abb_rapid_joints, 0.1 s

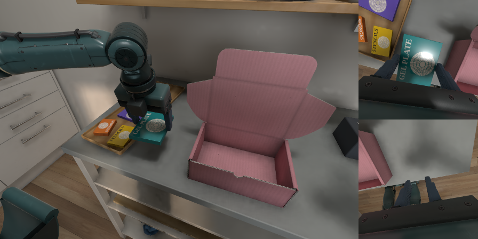R joints 132 55 -116 117 114 -89 54, 380 -236 962, -1 -1 -100, 3 -100 1, 32. L joints 114 59 -100 125 93 -88 71, 407 227 934, 24 3 -97, 10 -100 0, 84. Torso joints 275. Base. Head 22 38. Camera 109 32 1215, 73 29 -62, 37 -93 0
T_ROB_R: MoveAbsJ [131.6,55.3,-116.0,116.9,114.4,-89.0,54.0], vmax, fine, tool0;
T_ROB_R: g_MoveTo 32.3;
T_ROB_L: MoveAbsJ [114.0,58.9,-99.7,124.7,93.0,-87.6,70.6], vmax, fine, tool0;
T_ROB_L: g_MoveTo 84.0;
Set_torso [274.5];
Set_base [0.0,0.0,0.0];
Set_head [21.6,38.0];

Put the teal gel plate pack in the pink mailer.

T_ROB_R: MoveAbsJ [131.5,55.3,-116.1,117.0,114.3,-88.9,54.0], vmax, fine, tool0;
T_ROB_L: MoveAbsJ [113.4,50.0,-97.4,124.8,95.0,-87.6,78.1], vmax, fine, tool0;
T_ROB_L: g_MoveTo 82.0;
Set_base [0.1,0.0,0.0];
Set_head [21.5,38.0];
